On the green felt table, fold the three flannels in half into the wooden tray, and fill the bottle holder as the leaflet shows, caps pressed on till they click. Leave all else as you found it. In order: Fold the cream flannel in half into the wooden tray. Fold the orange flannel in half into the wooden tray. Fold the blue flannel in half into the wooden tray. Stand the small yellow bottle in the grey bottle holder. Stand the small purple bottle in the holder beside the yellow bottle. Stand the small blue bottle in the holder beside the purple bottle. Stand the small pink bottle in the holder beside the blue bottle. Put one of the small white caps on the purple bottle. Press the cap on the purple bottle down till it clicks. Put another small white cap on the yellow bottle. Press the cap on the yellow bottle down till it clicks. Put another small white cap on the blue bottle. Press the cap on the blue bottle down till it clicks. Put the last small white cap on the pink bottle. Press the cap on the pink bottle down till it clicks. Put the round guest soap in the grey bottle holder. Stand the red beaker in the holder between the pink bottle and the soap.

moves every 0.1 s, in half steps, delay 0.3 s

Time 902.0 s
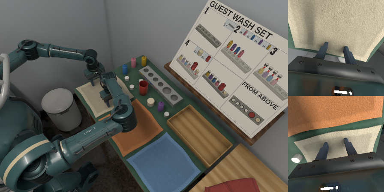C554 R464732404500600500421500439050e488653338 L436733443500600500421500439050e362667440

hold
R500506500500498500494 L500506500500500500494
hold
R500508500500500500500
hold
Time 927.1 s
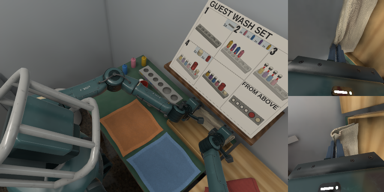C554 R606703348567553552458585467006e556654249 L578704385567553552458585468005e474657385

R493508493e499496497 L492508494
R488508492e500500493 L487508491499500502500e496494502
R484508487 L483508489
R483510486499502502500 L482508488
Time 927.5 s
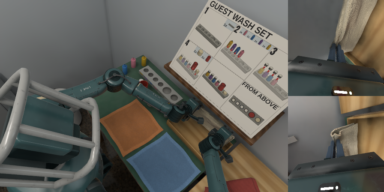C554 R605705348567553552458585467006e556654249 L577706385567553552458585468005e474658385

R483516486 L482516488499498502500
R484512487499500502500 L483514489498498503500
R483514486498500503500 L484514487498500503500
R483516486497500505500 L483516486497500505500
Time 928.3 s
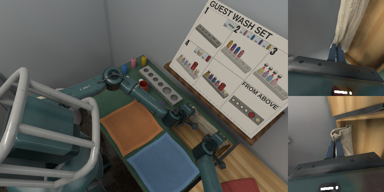C554 R598710343565557550455582465006e556655244 L570711379564557551454582465005e472658387

R486516488494500508500 L485518490493500507500
R487518491494500508500 L488518489494500508500
R487516491494500508500 L488516489494500508500
R487516491494500508500 L489514491494500508500
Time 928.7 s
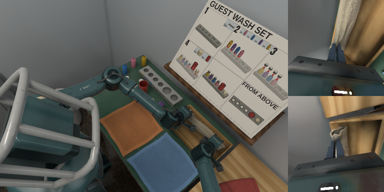C554 R595714340562563547450578462006e556655243 L567715377561563548450577461005e472658388

R489514491494500506500 L488514492494500508500
R491514492494500506500 L489514491494500508500
R492512494494500508500 L490514493493500507500
R492512494494500508500 L492512494494500506500
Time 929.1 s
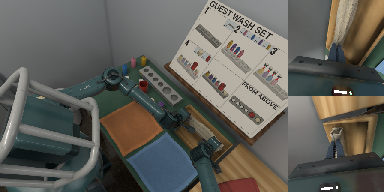C554 R592718337557569544445573458006e556655242 L564718374557569545445572458005e471660388

R492512494494500508500 L492512494496500507500e500498500
R493510493494500506500e501492506 L493512493496500507500e505496496
R494510494494500506500 L494510494496500507500
R493510496496500507500 L493508496496500507500
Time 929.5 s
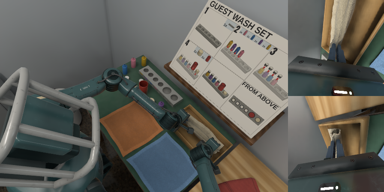C554 R590720336553574541441567455006e556655243 L562721373553574542442568455005e471660389

R495510497496500507500 L495510497496500507500
R495508497497500505500 L495508497495500504500
R495506497497500505500 L495508497495500504500
R496508495497500505500 L497506498497500505500
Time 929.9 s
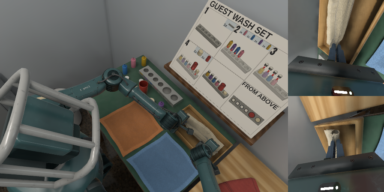C554 R589722335550577539439564453006e556654243 L560723372550577540439564453005e472660388

R498506496497500505500 L497506498497500505500
R497506498 L497506498497500505500
R498504499496500502500 L496504499
R497506498496500502500 L497504498498500503500
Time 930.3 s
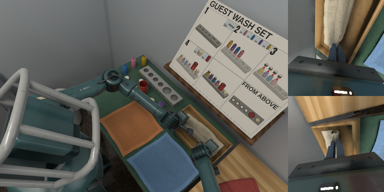C554 R588724334547580537436560451006e556654244 L560725371547580537437560451005e472661388

R497504498498500503500 L497506498498500503500
R497504498498500503500 L498504499498500503500
R499504497498500503500 L498504499498500503500
R498504499498500503500 L498504499498500503500
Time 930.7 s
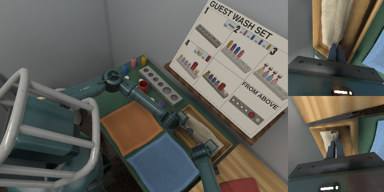C554 R587725334546582535435558450006e556654245 L559726371545582536435558450005e472662388

hold
hold
hold
R498500499498500503500 L497500498496500502500
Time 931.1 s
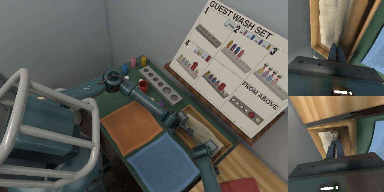C554 R587726334544583535434556450006e556654245 L559727371544583535434556450005e472662388

R495502497494500506500 L496502495494500506500
R494504494492500509500 L493504496492500509500
R494504494491500511500 L492504494492500512500
R493504496493500510500 L492504494492500512500
R495502497494500508500 L494502494493500507500
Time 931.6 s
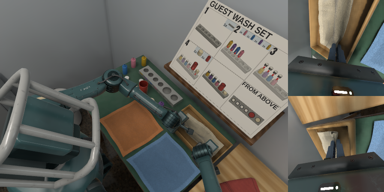C554 R586726333542585532433553448006e556653246 L558727370542585532433553448005e472662388

R498502496 L498502496495500504500
L500500500
hold
hold
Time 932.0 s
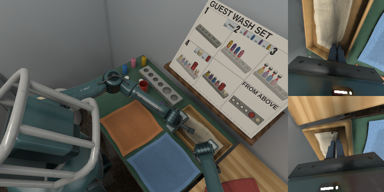C554 R585727332536589528430546446006e556653247 L557727369536589528430546445005e472663388

R500500500500500500505 L500500500500500500510
R502498501500502500506 L502498501500500500507
hold
R502498501499500502512 L501498503502500501506
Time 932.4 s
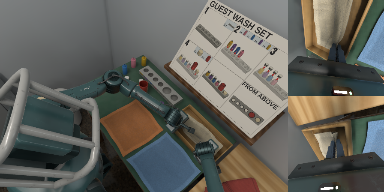C554 R585727332536589528430546446006e556653247 L557727369536589527429545445005e472663388

R502498501 L501498503
R502498501500500500510 L502498501501500498511
R501498503 L502498501
R499496502
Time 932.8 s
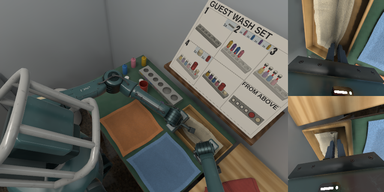C554 R585726332536589528429545446018e556653247 L557727369536589528429545446017e472662387

R498492499 L500494500
R498488496497500501500 L497488498499500502500
R495484497 L495482497
R493480496499500502503 L493480496499500502503
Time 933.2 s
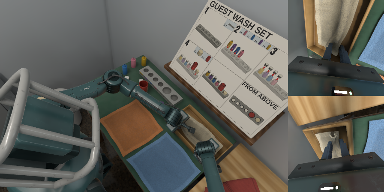C554 R586726333536589528429545446024e556653247 L557727369536589528430546446024e472662388

R492476494498500503500 L490476493498500503500
R491474492497500505504 L489472491497500505500
R487472491497500505500e497478493 L487472491497500505500
R482470491496500507503 L482470491497500505504
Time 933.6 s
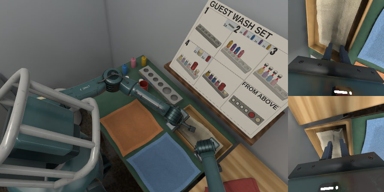C554 R584722332535590527429544446025e556651246 L556723369535589527429545445027e472661388

R479470491496500507500 L479470491496500507500
R477472492494500506500 L477472492494500508503
R476474493493500507500e498490499 L476474493494500508500e491480511
R474476495494500508504e499488502 L474478495496500507500e489480509
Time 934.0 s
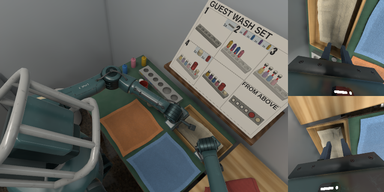C554 R582716330532592524427540444032e556647245 L553717367532591525428541444031e471657390

R476480496496500507500 L476482496496500507500
R481486497496500507500 L479486496496500507500
R484490499497500505500 L485488497497500505500
R487492498498500503500 L487492498497500505503
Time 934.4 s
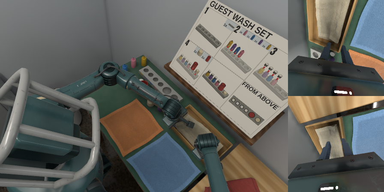C554 R576710328527594520425534443036e555644244 L548711365527594522426535443034e469653392

R491494499 L491496499
R498498499499500502500
hold
hold
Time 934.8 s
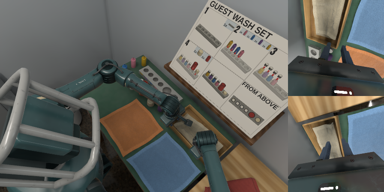C554 R572708328523596518424529442036e555643244 L544709365523596519424530442037e467652394

hold
hold
R487500498497500501500 L487498501499500502500
R475498498496500502503 L474496499495500504500
R468496498497500505500 L467494499495500504500
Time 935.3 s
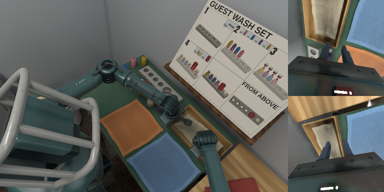C554 R572707328523596518424529442036e555643244 L544709365523596519424530442037e467652393

R465498498496500507500 L464496500496500507503
R461498498496500507500 L460496502496500507500
R457498500496500507503 L455496503493500507504
R451500498493500507500 L447496503494500508500
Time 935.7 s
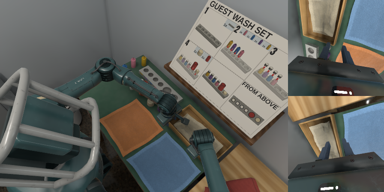C554 R568707327521596516423526441039e555642245 L539708364521596516424527441037e465652396

R445500500492500509500 L443498506493500510503
R442500505494500508500 L440498511492500509500
R438500510494500508500e498488528 L435500515493500507500e455496532
R435502515494500508500 L432502520494500508500
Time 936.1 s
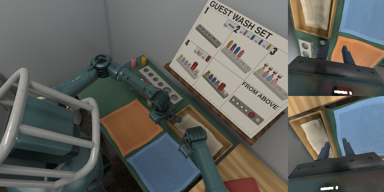C554 R558707327516598512422520440042e555641247 L529707365516598512422520440041e459652401

R435504519494500508503 L433504525494500508500
R433508521494500508500 L432506527494500508500
R433510525494500506500 L432510529496502507500
R432514527496500507500 L431516531496502507500
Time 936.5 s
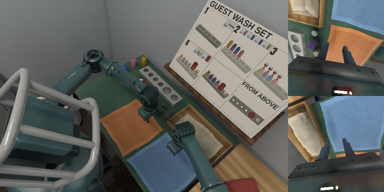C554 R545707329510599507421513440042e555639253 L515707368510599507422512439044e450652409

R433520528496500507500 L433518535496500507500
R440522529497500505500 L438520536496500507500
R443522532498498503500 L442522533497500505500e438508517
R448522531498500503500 L449524533499500504500e443504513
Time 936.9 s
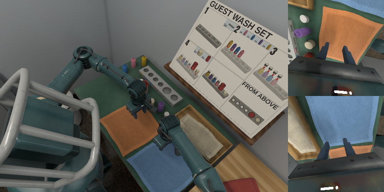C554 R530709334505600503421506439045e554639264 L500709374505600503421506440044e436654415

R454522529498500503500 L453522534
R460522528 L460522531498500503500
R465518527e485506541 L465520527
R470518523499500502500e486506536 L471518526
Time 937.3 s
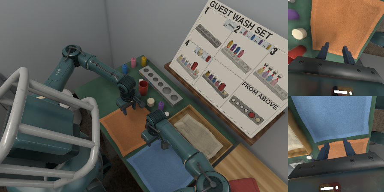C554 R517715342502600500421502439045e550642279 L486714382501600501420502439044e419656420

R474516521e486506532 L475516524
R477516521 L478516522
R481512518 L481512518
R491506511 L488508511
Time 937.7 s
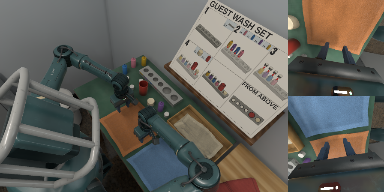C554 R510718347501600500421501439045e548644286 L480718388500600500420500439044e412657421

R498502503
hold
hold
R500508500 L500506500
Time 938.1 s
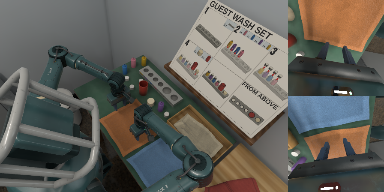C554 R506721350501600499421500439045e546645291 L475721392500600500420500439044e407659421

R500516500 L500514500
R500522500 L500524500
R499528502502500501500 L498532499500498500500
R499530502 L498534499
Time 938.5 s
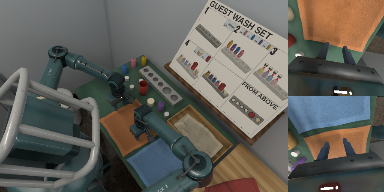C554 R506722350501600500421500439045e546645291 L475722392500600500420500439044e407659421

R500530500 L498534499
R502526501 L499528497
R501518503 L498520499
R499510502 L500510500
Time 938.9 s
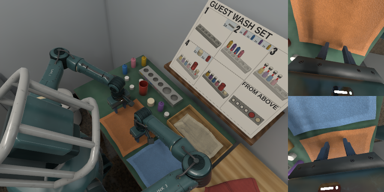C554 R506728351500600500421500439045e546649292 L475728391500600500421500439044e407661420

hold
hold
hold
R501500498 L500500500
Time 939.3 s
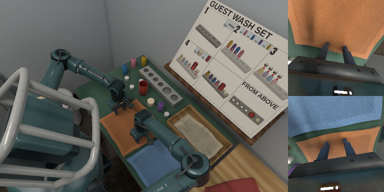C554 R506732351500600500421500439045e545651292 L475732391500600500421500439044e407663420

R501504498 L500504500
R500506500 L500506500
R500506500 L500506500
R500506500 L500506500
L500508500
R500506500
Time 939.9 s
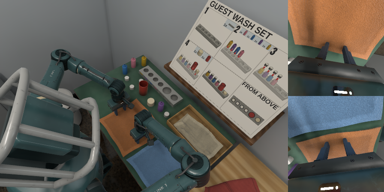C554 R506732351500600500421500439045e545652292 L475733391500600500421500439044e407664420

hold
hold
hold
R500506500500500500492 L500506500499500502492
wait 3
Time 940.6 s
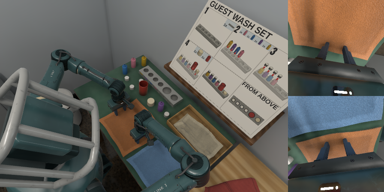C554 R506732351500600500421500439044e545652292 L475733391500600500421500439044e408664420

R500506500499500502490 L500506500500500500492
hold
L500506500500500500497
hold
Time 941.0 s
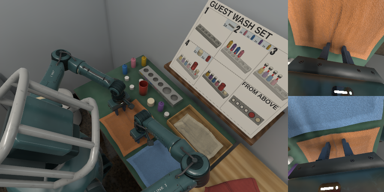C554 R506732351500600501421500439037e545652292 L475733391500600500421500439037e408664420

R500506500500500500492 L500506500500500500493
hold
hold
hold
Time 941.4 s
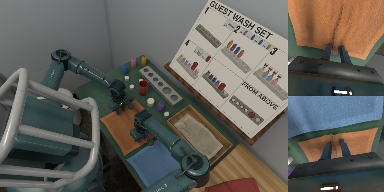C554 R506732351500600500421500439028e545652292 L475733391500600500421500439027e408664420

R501506498500500500490 L499508502500500500490
hold
L497506501
hold
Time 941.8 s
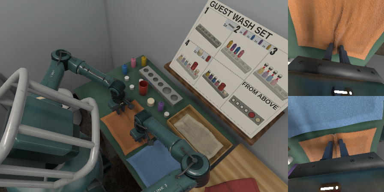C554 R506732351500600501421500439013e546652292 L475733391500600500421500439013e408664420

R501506498498500499494 L498506499499500502494
R501506498498500499494 L498506499499500502494
R500506500 L497508501
hold
hold
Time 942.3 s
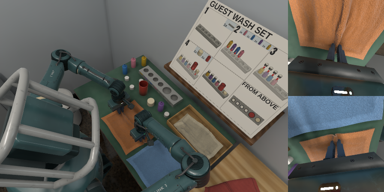C554 R506732351500600501421500439006e545652292 L475733391500600500421500439006e408664420

R500506500500500500490 L498506499
hold
hold
hold
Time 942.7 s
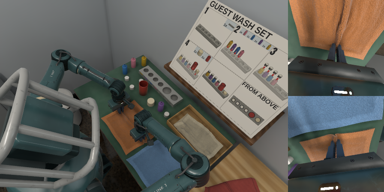C554 R506732351500600500421500439005e545652292 L475733391500600500421500439006e408664420

L497508501
hold
hold
hold
hold
hold
L498506499
hold
hold
hold
L497508501
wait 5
L498506499
hold
hold
hold
L497508501
hold
hold
hold
hold
R500508500
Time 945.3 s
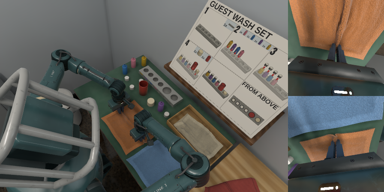C554 R506732351500600501421501439005e545652292 L475733391500600500421500439006e408664420

L498506499
R500506500
hold
L497508501
hold
hold
hold
L498506499
hold
hold
hold
L497508501
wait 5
R500498500499500502500 L497498498
R500490500 L497490498
R500484500 L498486499500500500490
R500480500 L500482500
R500478500 L500478500
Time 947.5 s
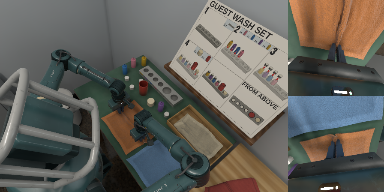C554 R506732351500600500421500439005e546651292 L475733391500600500421500439006e408664420

R500478500 L497478501
R500478500 L497478501
R500476500 L500476500
R500474500 L500472500
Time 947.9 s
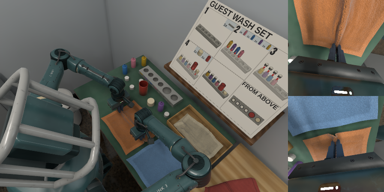C554 R506728351500600500421500439005e546650292 L475729391500600500421500439005e407662420

R502472501 L500472500
R502468501 L501470498
R503466499 L501468498
R504464498 L502464497
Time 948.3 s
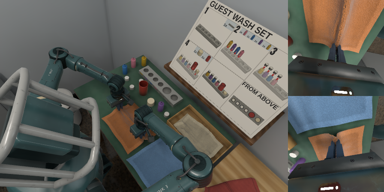C554 R506722351500600500421500439005e546646291 L475723391500600500421500439005e406660421

R505460496 L505460496
R506456494 L506456494
R508454491501498498500 L507454493501500498500
R511456491 L511454491
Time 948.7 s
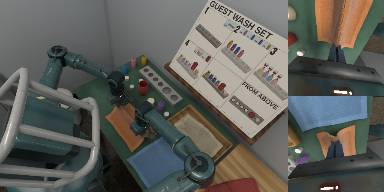C554 R507715351500600500421500439005e546643289 L475716391500600500421500439005e407658421

R513458487501500498500 L513458487503500499500
R516464487502500497500 L516464487504500498500e523478498
R519468486502500497500 L519470486502500497500e524478497
R524474482501500496500 L524474482502500497500
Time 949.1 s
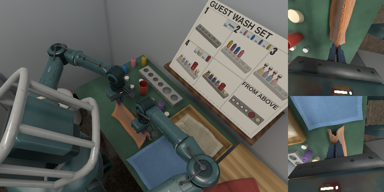C554 R508705349500600501421501439005e547638286 L477706389501600500421501439005e409655421

R530478479503500495500 L529478481503500495500
R538480475504500493500e509480458 L537480477504500493500
R542482473504500493500e509484453 L542482473504500493500
R548484472506500492500 L547482469506500492500
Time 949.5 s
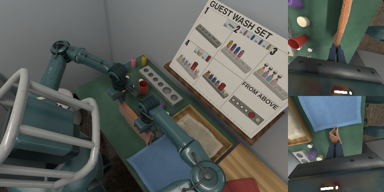C554 R512698346503600502421504439005e548635280 L481699386503600502421504439005e414650420

R552486469506500492500 L552484469506500492500
R553488471506500492500 L553486471507500490500
R553490471506500492500 L553490471507500490500
R550492471507500490500 L549494473507500490500
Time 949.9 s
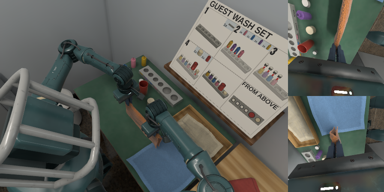C554 R523694339509599507421511439004e551632267 L492695379509599507421511439005e428647418

R548496474507500490500 L547496476506500492500
R545498479506500492500 L546496478506500492500
R544498481506500492500 L542498480507500493500
R543498483506500492500 L541498482507500493500
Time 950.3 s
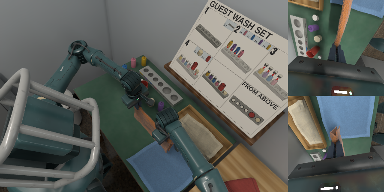C554 R533692334514598511422518440004e552632258 L502693374514598511422518440005e436646415

R540498483507500493500 L540498483507500490500
R539500485507500493500 L539500485506500492500e528492483
R538500487506500492500 L538500487506500492500e527490482
R537498488506500492500 L537498488506500492500
